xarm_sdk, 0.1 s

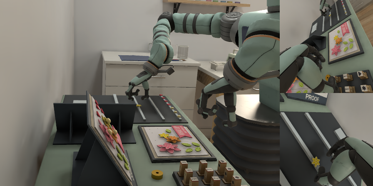R 481 -146 832, 0 0 -100, 97 26 0, 18, tips 14 18 91, 14 61 92, 5 37 62. L 398 360 935, 0 0 -100, -47 88 0, 25, tips 13 -13 91, 13 -65 92, 6 -36 63. Base. Camera 658 920 1152, -17 -95 -26, -99 16 5
right.set_servo_cartesian([480.8, -146.0, 831.7, 180.0, 0.1, 105.1])
right.set_gripper_position(187)
right.move_thumb(14.0, 18.3, 90.9)
right.move_index(14.1, 60.7, 91.7)
right.move_middle(5.4, 36.6, 62.2)
left.set_servo_cartesian([397.6, 359.6, 935.0, -179.9, 0.1, -151.7])
left.set_gripper_position(269)
left.move_thumb(13.0, -12.7, 90.9)
left.move_index(13.3, -65.4, 91.6)
left.move_middle(5.6, -36.1, 62.5)
base.move(0.0, 0.0, 0.0)

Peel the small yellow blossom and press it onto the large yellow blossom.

right.set_servo_cartesian([478.4, -138.5, 816.5, 180.0, 0.1, 105.1])
right.set_gripper_position(191)
right.move_thumb(13.9, 18.3, 90.9)
right.move_index(14.1, 60.8, 91.7)
right.move_middle(5.4, 36.6, 62.3)
left.set_servo_cartesian([397.8, 359.7, 934.8, -180.0, 0.1, -151.7])
left.set_gripper_position(270)
left.move_thumb(12.9, -12.7, 90.9)
left.move_index(13.3, -65.4, 91.5)
left.move_middle(5.6, -36.1, 62.6)
base.move(-0.1, -0.1, 0.0)
